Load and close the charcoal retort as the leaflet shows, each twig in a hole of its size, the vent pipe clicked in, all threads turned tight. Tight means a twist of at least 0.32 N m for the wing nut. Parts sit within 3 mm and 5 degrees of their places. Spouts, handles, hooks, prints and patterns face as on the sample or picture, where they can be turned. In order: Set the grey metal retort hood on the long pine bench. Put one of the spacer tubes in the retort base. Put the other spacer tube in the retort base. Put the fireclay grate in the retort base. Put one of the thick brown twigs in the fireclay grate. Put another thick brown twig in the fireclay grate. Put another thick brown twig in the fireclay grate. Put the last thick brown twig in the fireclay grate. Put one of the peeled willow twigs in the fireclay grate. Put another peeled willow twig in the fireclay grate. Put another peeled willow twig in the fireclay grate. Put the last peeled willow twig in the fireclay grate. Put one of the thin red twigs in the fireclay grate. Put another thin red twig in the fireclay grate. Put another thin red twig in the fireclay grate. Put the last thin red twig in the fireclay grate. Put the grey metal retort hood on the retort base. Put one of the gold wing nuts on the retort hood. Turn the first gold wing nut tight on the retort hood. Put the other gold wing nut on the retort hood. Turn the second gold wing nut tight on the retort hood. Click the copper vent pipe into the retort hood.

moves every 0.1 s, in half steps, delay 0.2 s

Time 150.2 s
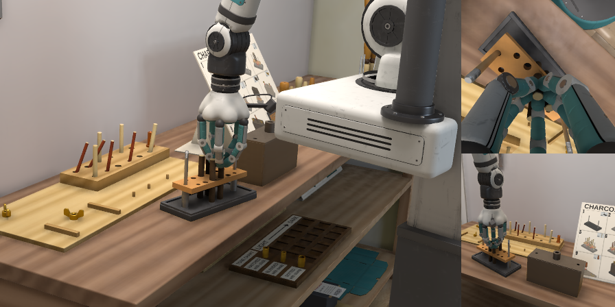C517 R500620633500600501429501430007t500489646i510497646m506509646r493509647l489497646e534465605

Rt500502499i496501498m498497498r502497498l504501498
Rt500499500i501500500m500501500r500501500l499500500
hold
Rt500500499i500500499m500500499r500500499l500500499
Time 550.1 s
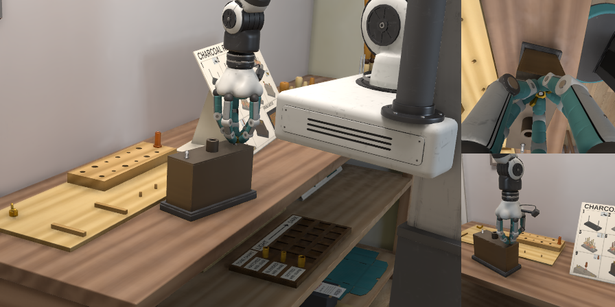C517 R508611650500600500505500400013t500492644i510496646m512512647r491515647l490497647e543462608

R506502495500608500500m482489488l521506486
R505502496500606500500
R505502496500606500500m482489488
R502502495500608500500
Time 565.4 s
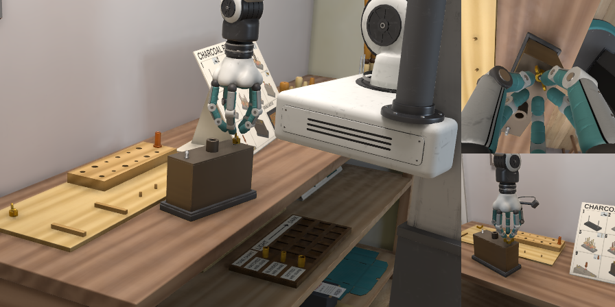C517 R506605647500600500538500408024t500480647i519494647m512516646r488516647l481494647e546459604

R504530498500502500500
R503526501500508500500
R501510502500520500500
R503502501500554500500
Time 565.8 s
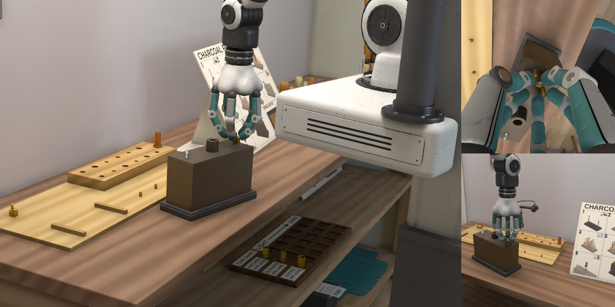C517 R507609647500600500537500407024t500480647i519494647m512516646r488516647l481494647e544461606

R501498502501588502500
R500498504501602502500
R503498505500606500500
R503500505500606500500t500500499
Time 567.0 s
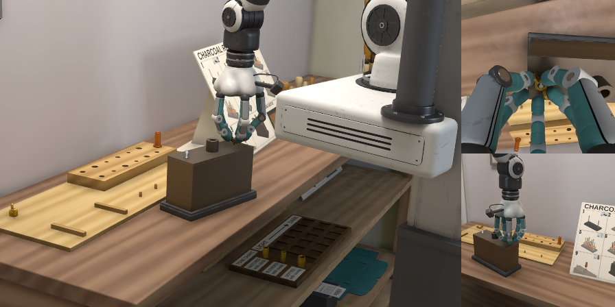C517 R508610650500600500401500512024t500480647i519493647m512517647r488516647l481494647e543462608

R506500499500604500500
R507498497500604500500
R507498497500606500500
R506498495501606502500
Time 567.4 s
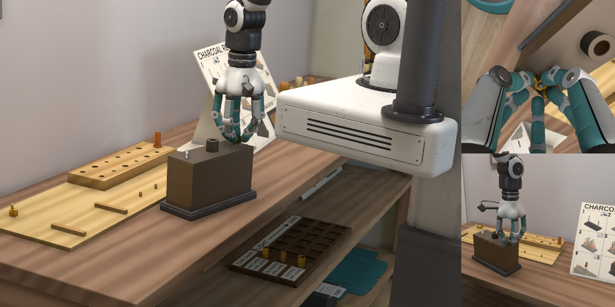C517 R509610649501600500447501585024t500480647i519493647m512516647r488516647l481494647e544462608

R504498494501606502500
R504498494500606500500
R502500495500606500500
R502500495500604500500m499499499
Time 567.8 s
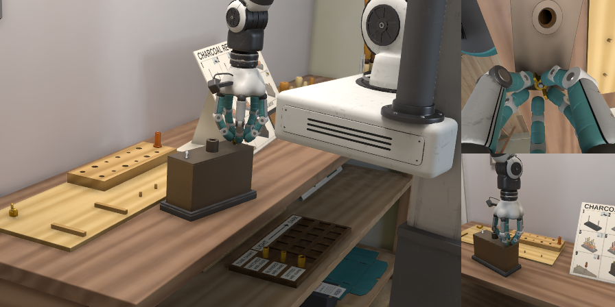C517 R509610649500600500513500599024t500480647i519493647m512517647r488516647l481494647e544461607

R502498495501602502500
R500498496501600502500
R498498496500600500500
R498498496500602500500
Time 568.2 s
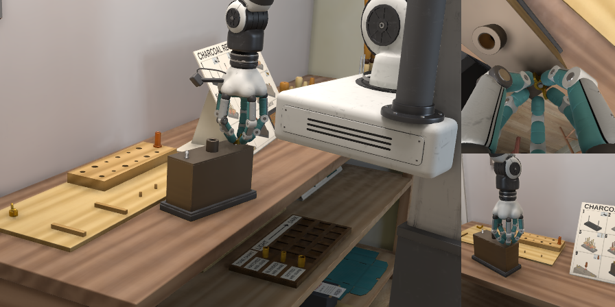C517 R509610647500600500579500561024t500480647i519493647m512516647r488516647l481494647e544461607

R496498497500602500500
R496500497500602500500
R497500499501600502500
R498498501501594502500
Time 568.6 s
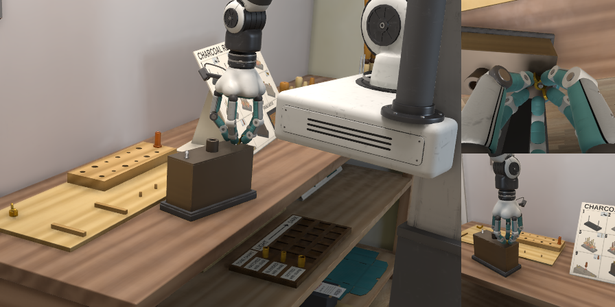C517 R508610647500600500600500490024t500480647i519493647m512516646r488516647l481494647e544461607

R500498500500560500500
hold
Rm499500500
hold
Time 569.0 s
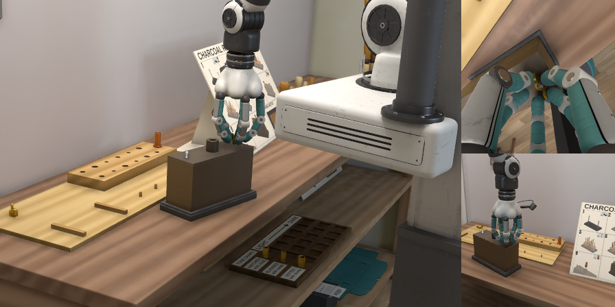C517 R507610647500600500580500440024t500480647i519493647m512516646r488516647l481494647e543461607

R502496499
R502480499500490500500
R504466500500480500500
R504472500500472500500
R504488500500462500500m501500500
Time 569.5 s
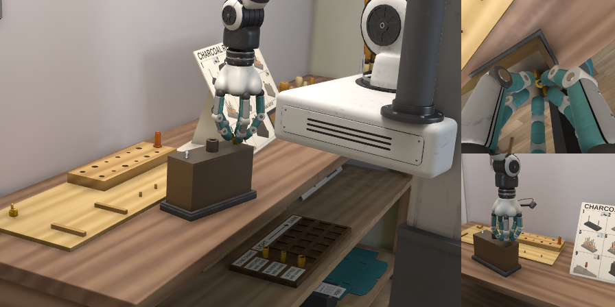C517 R507608647500600500583500444024t500480647i519493647m511516647r488516647l481494647e544460606

R504496500500436500500m501500500
R505498502500412500500
R505500502498400501500
R505500502498398501500
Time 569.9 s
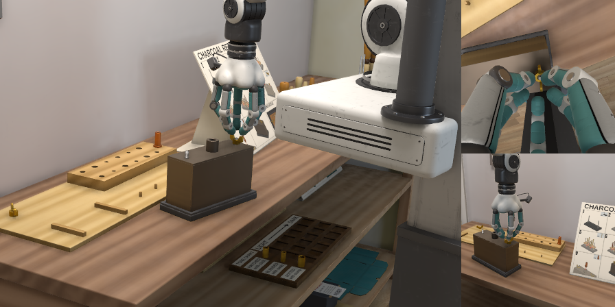C517 R508605647500600501598500480024t500480647i519493647m512516647r488516647l481494647e546459603

R505498502500398500500
R504498503500396500500
R504498503500396500500
R504498503501398502500
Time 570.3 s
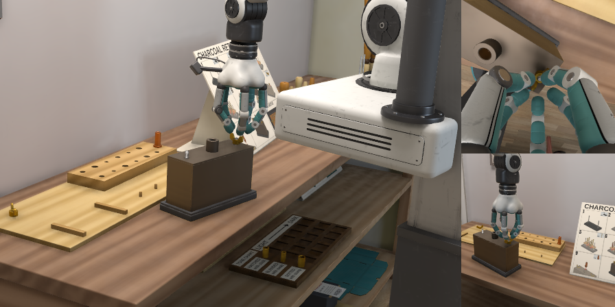C517 R508605647500600500584500554024t500480647i519493647m512516647r488516647l481494647e547459604

R501498502501398502500
R501498502500398500500
R501498502499396498500
R503498501500394500500
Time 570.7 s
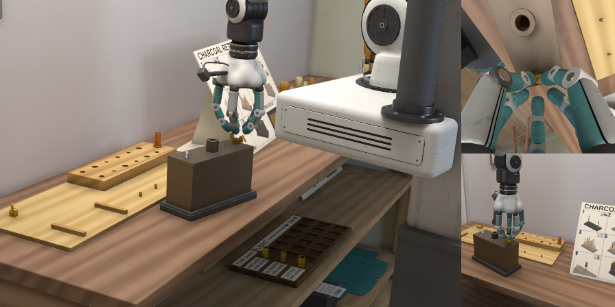C517 R508605648500600500523500597024t500480647i519493647m512516647r488516647l481494647e547459604

R502498499500394500500
R502498499500394500500
R502500499500392500500
R502500499500392500500
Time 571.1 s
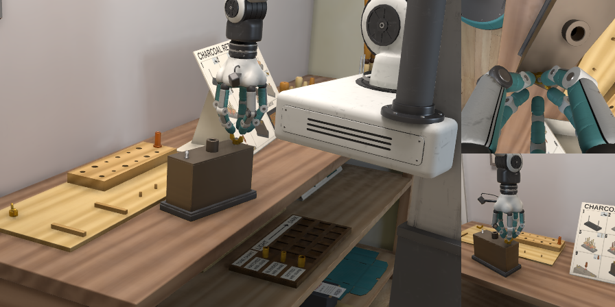C517 R508605648500600500447500585024t500480647i519493647m512516647r488516647l481494647e547459604

R502498499500392500500
R503498501500394500500
R504498500500396500500
R504498500500396500500
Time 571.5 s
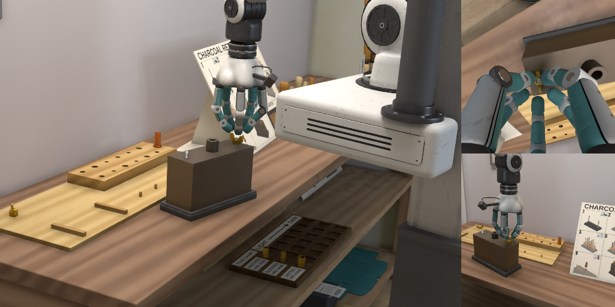C517 R508605648500600500402500520024t500480647i519493647m512516647r488516647l481494647e546459604

R504498500500398500500
R504498503500398500500
R504498503500398500500
R504498503500398500500
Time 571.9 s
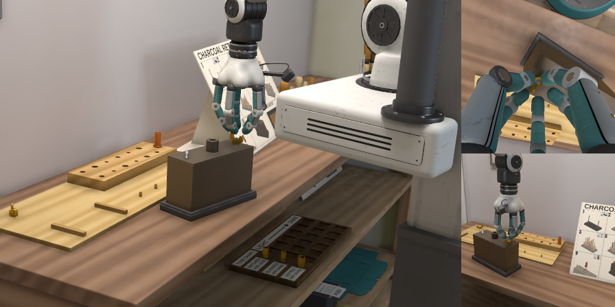C517 R509605649501600500422500438024t500480647i519493647m512516647r488516647l481494647e547459604

R501500502500396500500
R501500502500396500500
R502498504500398500500
R502498504500400500500
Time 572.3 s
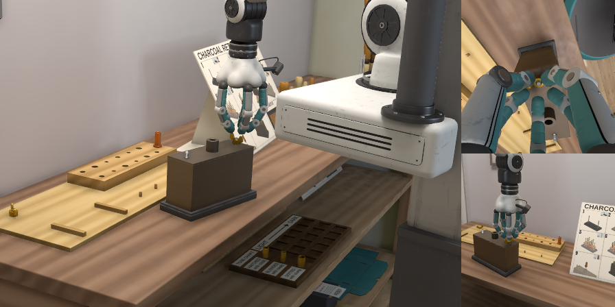C517 R508605649501600500478500402024t500480647i519493647m512516647r488516647l481494647e547459605

R501498502500428500500
R500498500501468502500
R502498499
hold
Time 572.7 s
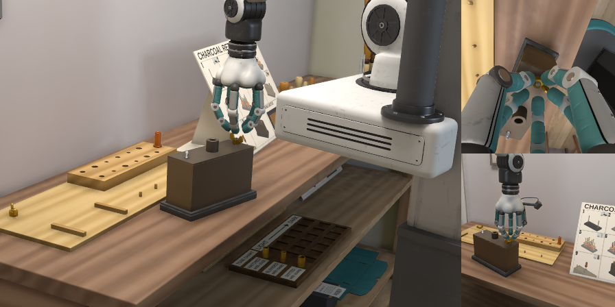C517 R508605650500600500538500407024t500480647i519493647m512516647r488516647l481494647e546459605

hold
R502512499
R502528499
R502528499500506500500
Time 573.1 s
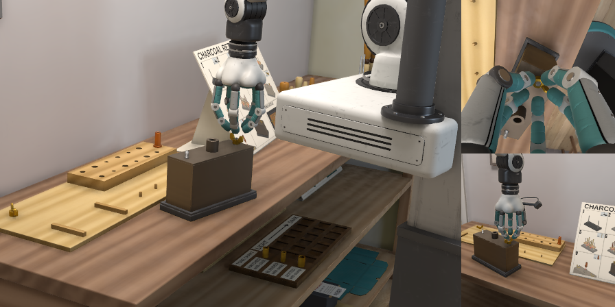C517 R508605650500600501538501408024t500480647i519493647m512516647r488516647l481494647e547459605

R503514501500514500500
R505502497500544500500
R507498497500580500500
R507500497500600500500r500500499
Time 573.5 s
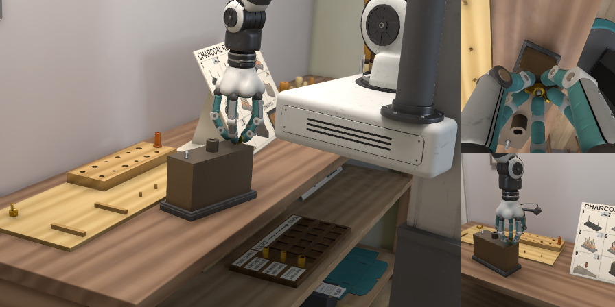C517 R508610650500600500530500405024t500480647i519493647m512516647r488516647l481494647e544462608

R507500497500604500500m499501500
R505498496500604500500l502499499
R504498494500606500500
R504500494500606500500m498501500
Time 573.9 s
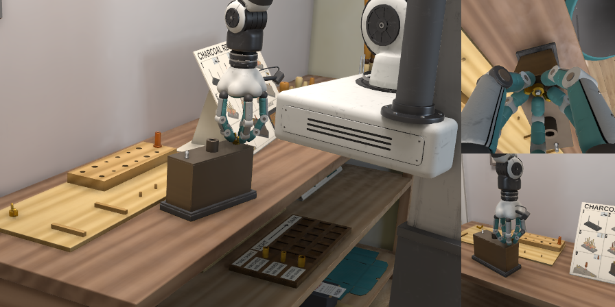C517 R509610649500600500458501409024t500480647i519493647m513516647r488516646l480495647e544461608

R502500495500606500500l502499499
R500498496500606500500
R500498496500604500500r500500501l502499499
R499498494501604502500
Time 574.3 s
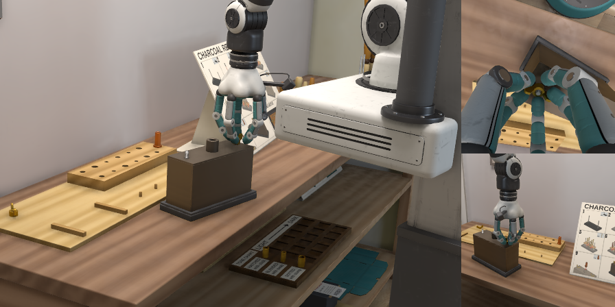C517 R509610648501600500406501466024t500480647i519493647m512516647r488516646l480494647e544461607

R497498495501606502500
R496498497500606500500
R497500499500606500500
R497500499500606500500
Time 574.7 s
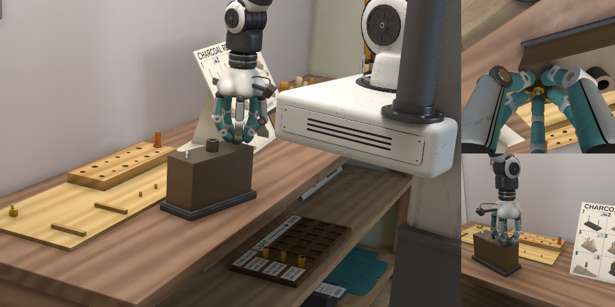C517 R508610647500600500410500543024t500480647i519493647m512516647r488516647l481494646e544461607

R497498499498606501500m498501500l502500500
R496498502501606502500
R497498504501606502500r500500499
R499498503500604500500
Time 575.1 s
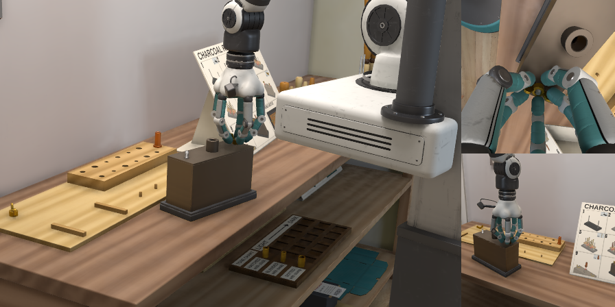C517 R507610647500600499467501595024t500480647i519493647m512516647r488516647l481493647e543461607

R499498503500604500500l502500499
R500500504500606500500m499501500
R500500504501606502500
R503498505501606502500
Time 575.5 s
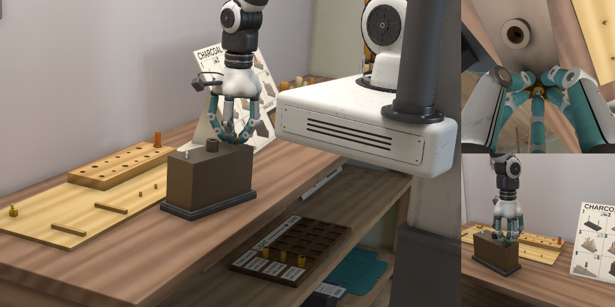C517 R506610648500600500544500590024t500480647i519493647m511516647r488516646l481494647e543462607

R503498505500606500500
R503498505500606500500l501500499
R504498505500604500500
R506498504500604500500
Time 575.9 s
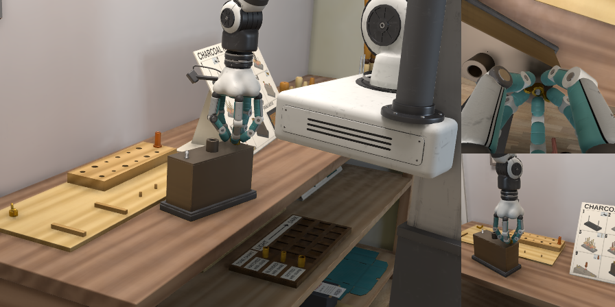C517 R506610649500600500595500531024t500480647i519493647m511516647r488516646l481494647e543462608

R506498504500606500500
R505498502500596500500m500501500l501500500
R504498500501558502500
hold
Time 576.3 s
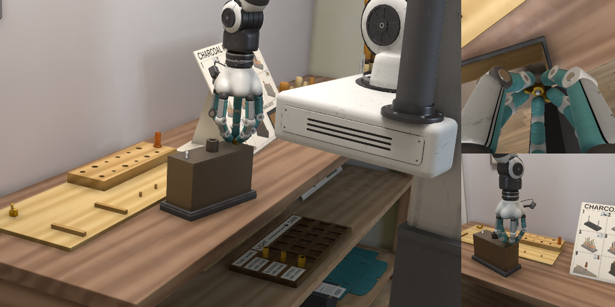C517 R507610650500600500586500449024t500480647i519493647m512516647r488516646l481494646e543462608

hold
R502496499500498500500
R502480499500490500500
R502466499500480500500l502499499
